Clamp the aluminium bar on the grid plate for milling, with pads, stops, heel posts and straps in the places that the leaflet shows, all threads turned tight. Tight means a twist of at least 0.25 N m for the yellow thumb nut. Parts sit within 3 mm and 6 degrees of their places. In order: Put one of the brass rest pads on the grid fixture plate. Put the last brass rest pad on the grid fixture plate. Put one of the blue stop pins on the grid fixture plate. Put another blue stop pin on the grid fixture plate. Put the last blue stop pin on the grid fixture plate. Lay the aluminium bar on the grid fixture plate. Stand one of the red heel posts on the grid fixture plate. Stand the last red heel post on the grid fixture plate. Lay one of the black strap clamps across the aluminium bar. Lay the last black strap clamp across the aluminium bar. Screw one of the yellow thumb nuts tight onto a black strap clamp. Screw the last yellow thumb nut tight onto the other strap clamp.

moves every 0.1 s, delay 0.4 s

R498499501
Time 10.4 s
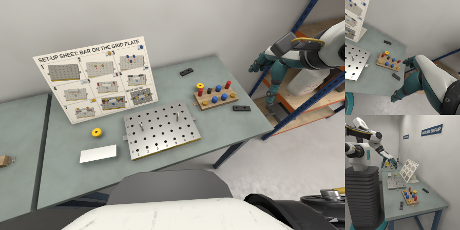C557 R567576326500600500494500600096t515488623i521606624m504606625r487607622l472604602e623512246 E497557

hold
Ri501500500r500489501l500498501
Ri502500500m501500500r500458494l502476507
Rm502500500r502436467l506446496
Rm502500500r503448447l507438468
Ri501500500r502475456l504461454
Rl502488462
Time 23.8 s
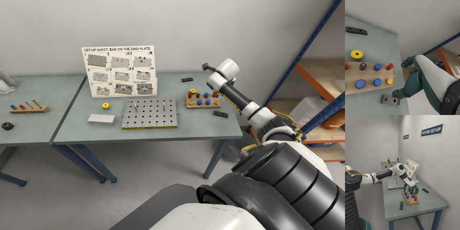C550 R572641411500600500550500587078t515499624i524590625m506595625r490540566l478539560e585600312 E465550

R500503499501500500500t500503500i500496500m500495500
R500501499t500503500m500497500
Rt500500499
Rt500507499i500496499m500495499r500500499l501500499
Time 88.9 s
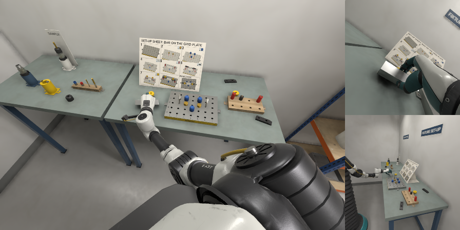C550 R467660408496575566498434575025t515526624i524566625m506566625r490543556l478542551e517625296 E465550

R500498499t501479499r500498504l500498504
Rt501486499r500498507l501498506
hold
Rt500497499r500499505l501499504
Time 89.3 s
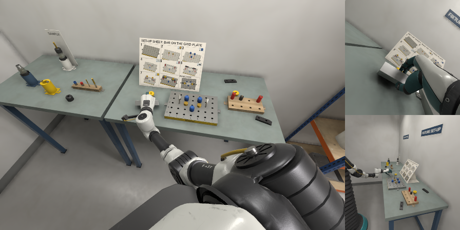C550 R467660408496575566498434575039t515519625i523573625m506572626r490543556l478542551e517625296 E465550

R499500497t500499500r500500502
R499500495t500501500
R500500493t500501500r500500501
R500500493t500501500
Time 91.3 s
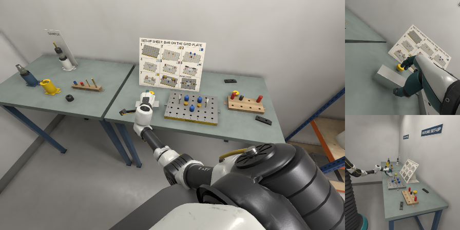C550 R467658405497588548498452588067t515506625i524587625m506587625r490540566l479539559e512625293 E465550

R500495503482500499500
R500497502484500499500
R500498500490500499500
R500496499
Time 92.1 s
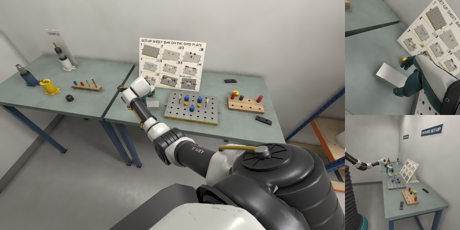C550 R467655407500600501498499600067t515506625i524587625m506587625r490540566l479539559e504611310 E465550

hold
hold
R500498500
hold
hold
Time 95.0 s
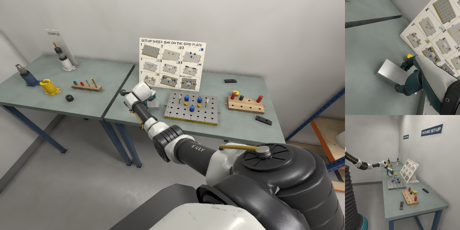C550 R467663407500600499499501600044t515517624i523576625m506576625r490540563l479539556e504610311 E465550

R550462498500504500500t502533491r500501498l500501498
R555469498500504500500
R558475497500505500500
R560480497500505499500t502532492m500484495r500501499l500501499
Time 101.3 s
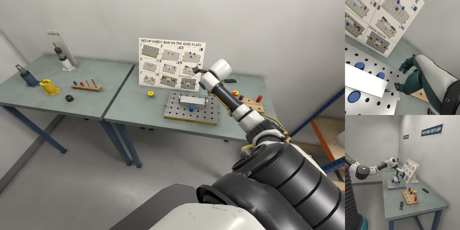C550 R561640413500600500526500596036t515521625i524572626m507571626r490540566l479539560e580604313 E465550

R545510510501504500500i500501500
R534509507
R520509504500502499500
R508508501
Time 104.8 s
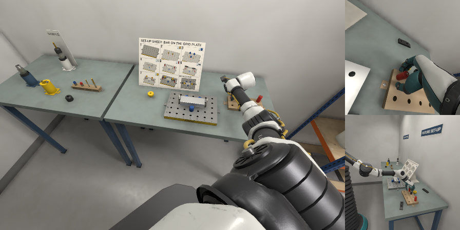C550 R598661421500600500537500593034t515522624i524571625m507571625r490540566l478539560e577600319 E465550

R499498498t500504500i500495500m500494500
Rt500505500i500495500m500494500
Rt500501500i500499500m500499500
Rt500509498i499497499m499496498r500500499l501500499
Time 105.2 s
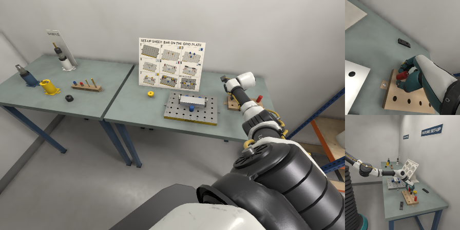C550 R598661421500600500537500593020t515529625i524565625m507564626r490540566l478539560e577600319 E465550

Rt501516494i499493497m499493496r500500497l501500497
Rt502521492i498490496m499490495
Rr500500497
R499490498t502520493i498490497m500490496r500500497l501500498
R497477498501499500500l501500498
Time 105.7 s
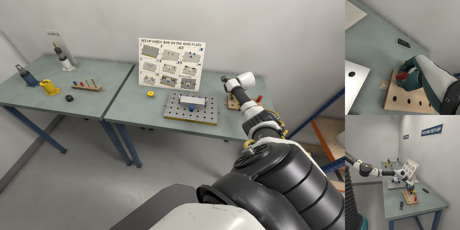C550 R598661421500600500537500593016t515531625i524562626m506562626r490540566l479539560e577600319 E465550

R485465497501496500500r500500497l500500498
R466462494500490500500r500500497l500500498
R448463492500484500500
R439465491500482500500r500501497l500501498
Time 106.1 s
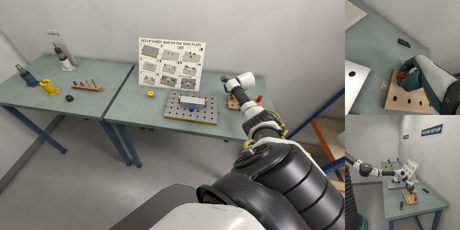C550 R598661421500600500537500593013t515533624i523561625m506561625r490540562l479539557e578600319 E465550

R435467491499481501500
R434470492499481501500
R432472493500481501500r500501499l500501498
R432475492500481500500
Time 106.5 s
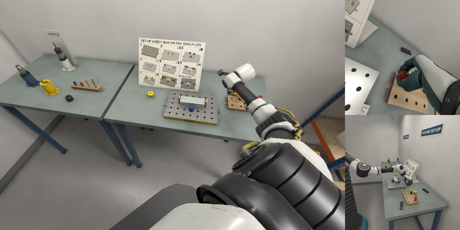C550 R587648420501600501526499597013t515533624i523561625m506561626r490540559l479539554e586596314 E465550

R431478491500481500500
R430481491499481501500r499501499
R429486491500481501500
R429493492500481500500
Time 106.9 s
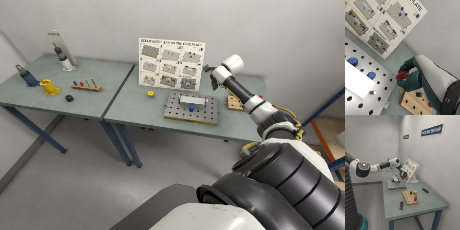C550 R561636417500600501500499600013t515533624i523561625m506561626r490541557l478541552e585597315 E465550

R430504491500481500500
R436518492500482500500
R448532493500482501500
R466543495500484501500
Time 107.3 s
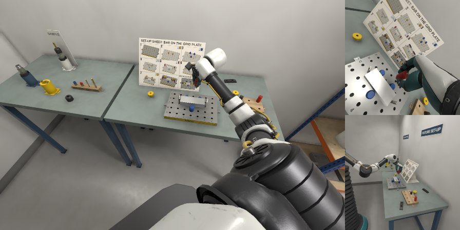C550 R535629414500600500475500597013t515533624i523561625m506561626r490542556l478541551e570605319 E465550

R484543496500489501500
R495537497500494500500
R499524498
R500514498
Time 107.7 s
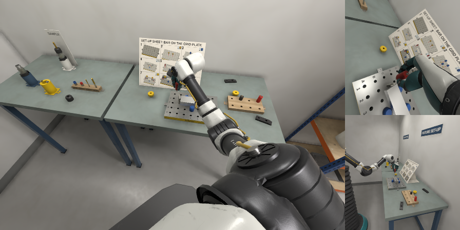C550 R510636411500600500451500587013t515533624i523561625m506561626r490542556l478541551e549612319 E465550

R500506499
R500501499
hold
R500498498
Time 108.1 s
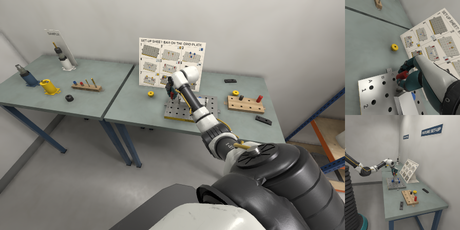C550 R505651410500600499442500581013t515533624i523561625m506561626r490542556l478541551e545615317 E465550

hold
hold
R500498499
hold
R500500499
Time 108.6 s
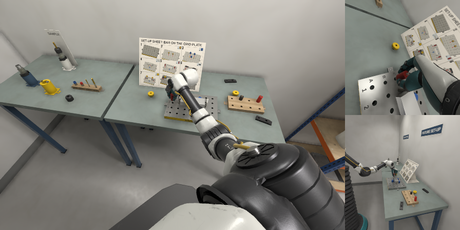C550 R505653410500600500442500581013t515533624i523561625m506561626r490542556l478541551e544616316 E465550

R500502499
R500504499
R500504498
R500504498
R500504498t501519493i499489496m499489495r500501500
R500504499
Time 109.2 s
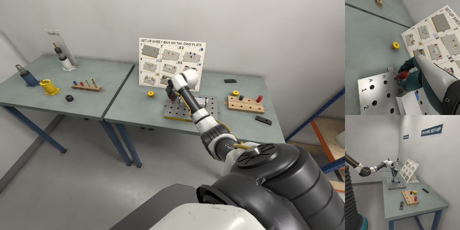C550 R505654411500600500442500581013t515533624i523561625m506561626r490542556l478541551e544616316 E465550

R499504499
R500505498
R500503498
R500503498
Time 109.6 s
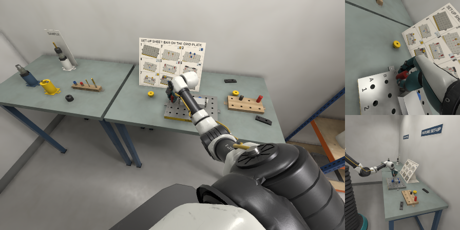C550 R505657411500600500442500581013t515533624i524561625m506561625r490542556l478541551e544616316 E465550

R500503498
R500502498
hold
hold
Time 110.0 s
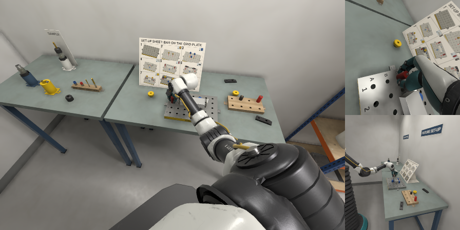C550 R505659410500600500442500581013t514533624i524560625m505561625r490543556l478541551e544616315 E465550

Rt501510497i499495498m500495498
R500498498t500499500i500499500m500499500
Rt500498500i500502500m500502500
R500496499t500496500i500504500m500504500
R500485499t500491500i500510500m500510500r500499502l500499501
R501471499501501500500i500510500m500510499r500499504l501498505
R506458498501506500500t501494500i499506500m501506500
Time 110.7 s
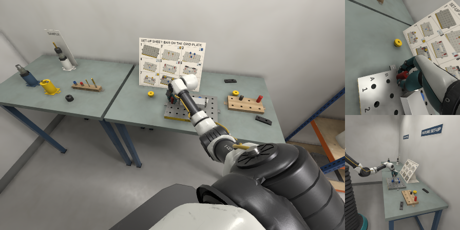C550 R505660410500600500442500581015t514531624i525561625m505562626r490543556l478541551e544617315 E465550

R513454497500511499500r500499507
R525458496500516499500r500499505l500500502
R536465495500518500500m500499500r500499505l500500502
R543475494500519500500r500500502
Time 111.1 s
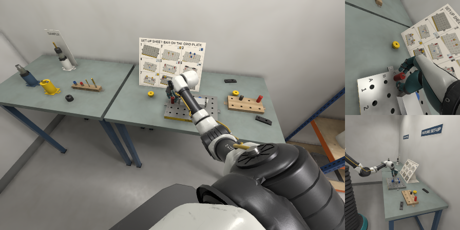C550 R506653410500600500443500582033t514523624i525571625m506571625r490542559l478540554e545616316 E465550

R543481494500517500500l500500502
R535488494500513500500r500500501
R525492495500509499500l500500502
R512495497
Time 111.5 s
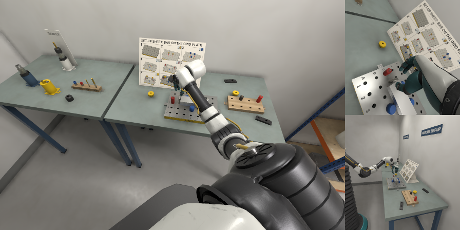C550 R517638409500600501462499593035t515522624i524572625m506572625r490540565l478539557e554614316 E465550

Rl501500501
hold
R499499499
R500499499
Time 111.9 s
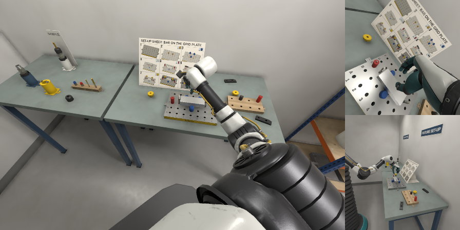C550 R529634408500600501478499598034t515522624i524572625m506571625r490540566l478539559e567611314 E465550

hold
B498498501
B496496502
B493493504
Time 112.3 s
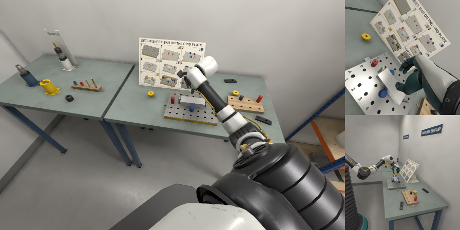C550 R530634408501600501478500598034t515522624i524572625m506571625r490540566l479539559e568610314 E465550

B491491505
B488489506
B486487506
B484484508
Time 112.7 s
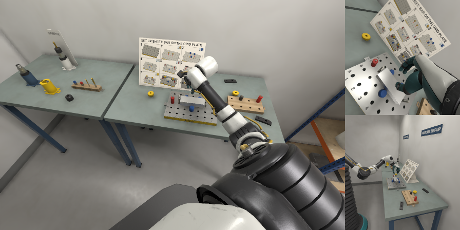C550 R530634408501600500478500598034t515522624i524572625m506571625r490540566l479539559e569610314 E465550

B483482509
B481481510
B479479511
B476477512
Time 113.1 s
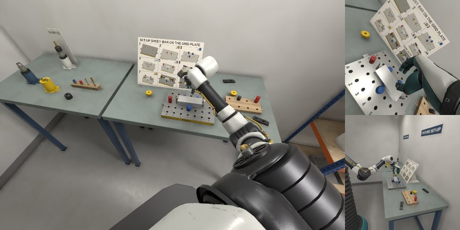C550 R531634408501600500478500598034t515522624i524572625m506571625r490540566l479539559e568610314 E465550

B475475513
B474473514
B472472515
B471471515
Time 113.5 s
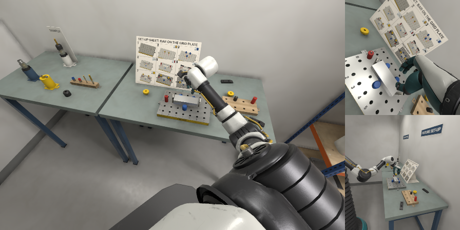C550 R530634408501600500478500598034t515522624i524572625m506571625r490540566l479539559e568610314 E465550

B469469516
B468468516
B467467517
B467466517
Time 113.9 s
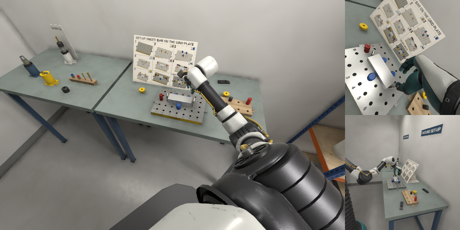C550 R530634408501600500478500598034t515522624i524572625m506571625r490540566l479539559e567610314 E465550

B466465518
B466466518
B465465518
B465465518
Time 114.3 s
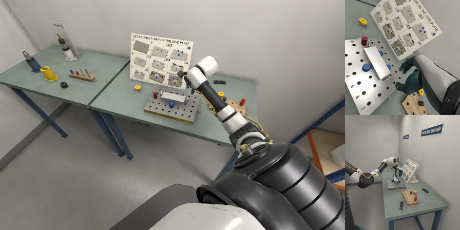C550 R530634408501600501478500598034t515522624i524572625m506571625r490540566l479539559e567610314 E465550

B464464519
B465465518
B465464518
B466466518
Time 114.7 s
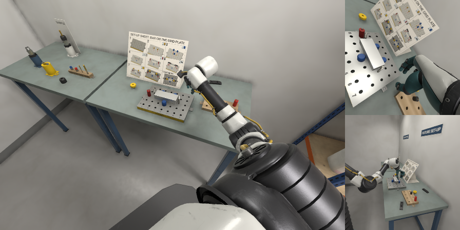C550 R530634408501600501478500598034t515522624i524572625m506571625r490540566l479539559e566610314 E465550

B466466518
B467467517
B468467517
B469469516
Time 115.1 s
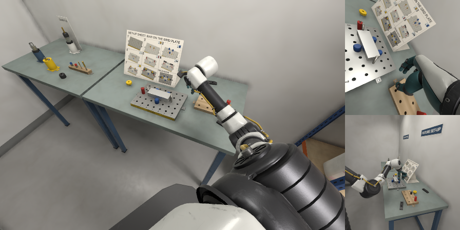C550 R530634408501600501478500598034t515522624i524572625m506571625r490540566l479539559e566610315 E465550

B470470515
B471471515
B472472515
B474474514
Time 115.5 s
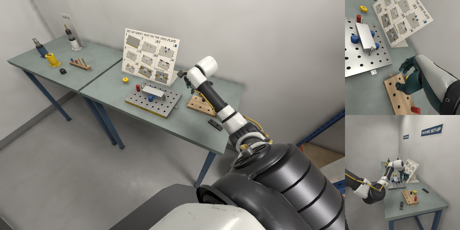C550 R530634408501600501478500598034t515522624i524572625m506571625r490540566l479539559e566610315 E465550

B476476512
B477477511
B479479511
B481481510
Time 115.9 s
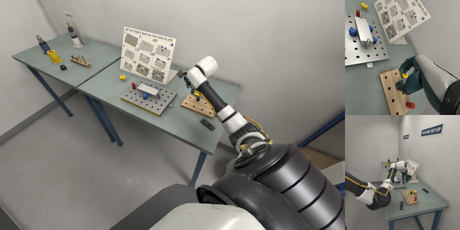C550 R530634408501600501478500598034t515522624i524572625m506571625r490540566l479539559e566610314 E465550

B483483509
B485486507
B488488506
B490490505
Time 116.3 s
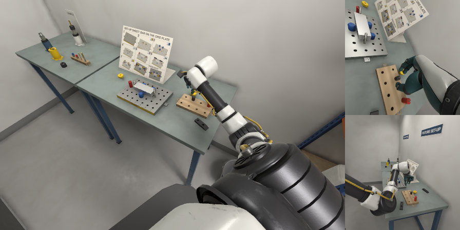C550 R530634408501600501478500598034t515522624i524572625m506571625r490540566l479539559e567610314 E465550

B492492505
B494494504
B496496502
hold
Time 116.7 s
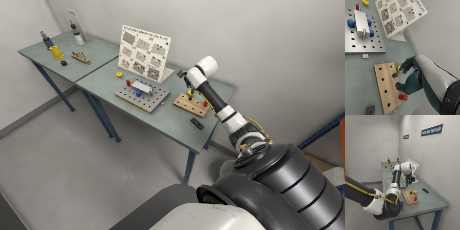C550 R530634408501600501478500598034t515522624i524572625m506571625r490540566l479539559e567611314 E465550

hold
hold
R509504498500505500500
R521510497500511500500
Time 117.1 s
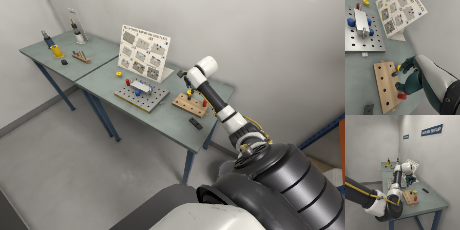C550 R530634408501600501478500598034t515522624i524572625m506571625r490540566l479539559e568610314 E465550

R531515496500516500500
R532516496500517500500
R532517495500518501500
R531517496500517500500
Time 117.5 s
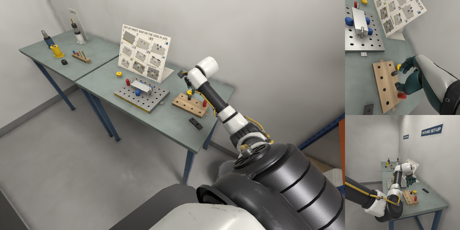C550 R533636407501600500482500598034t515522624i524572625m506571625r490540566l479539559e569610314 E465550

R527514496500514500500
R522511497500510500500
R513508498
R505507499500502500500
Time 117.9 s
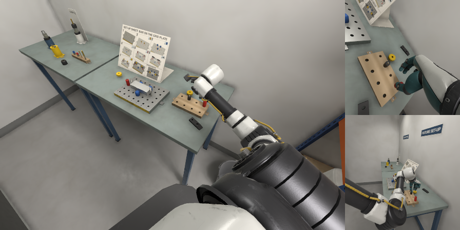C550 R545643406500600500506500600034t515522624i524572625m506571625r490540566l479539559e577609310 E465550

hold
R498501499
hold
hold
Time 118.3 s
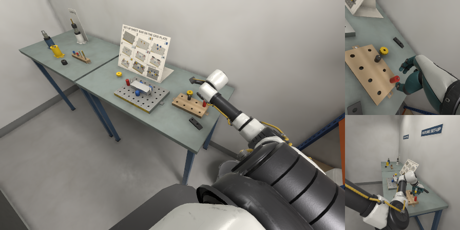C550 R553648406500600500518500598034t515522624i524572625m506571625r490540566l479539559e582608307 E465550

hold
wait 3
R499499500
hold
hold
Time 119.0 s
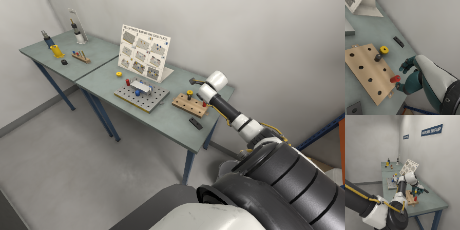C550 R553649406500600500518500598034t515522624i524572625m506571625r490540566l479539559e581608307 E465550

hold
R500506499
R500515498
R500522498
R500523498
R499520499
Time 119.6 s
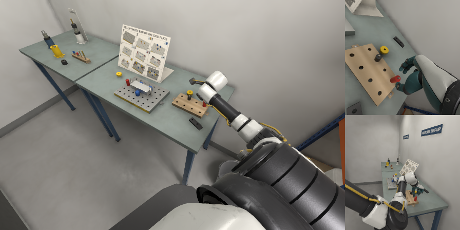C550 R553649406500600500518500598034t515522624i524572625m506571625r490540566l479539559e581609307 E465550

R499514499
R499506499
hold
hold
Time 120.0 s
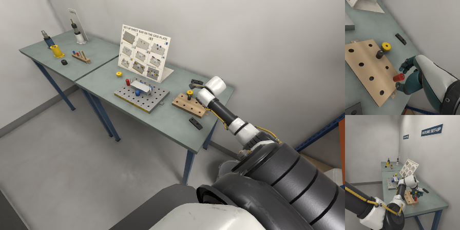C550 R553655406500600500518500598034t515522624i524572625m506571625r490540566l479539559e578612305 E465550

hold
Rt500504500i500496500m500495500
hold
Rt500504500i500496500m500495500
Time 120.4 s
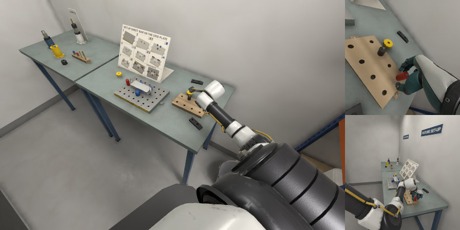C550 R553661405500600500518500598034t515522624i524572625m506571625r490540566l479539559e576614305 E465550

Rt500503500i500496500m500495500
Rt500503500i500496500m500495500
Rt500503500i500496500m500495500
Rt500503500i500496500m500495500
Rt500504500i500496500m500495500
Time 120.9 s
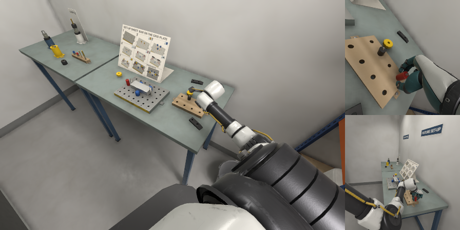C550 R553661405500600500518500598026t515526624i524567625m506566625r490540566l479539559e576614304 E465550

Rt500501500i500495500m500499499
Rt500499500i500495500m500500499
Rt500504499i500499499m500496498
Rt501512497i499497498m500493498r500500497l500500498
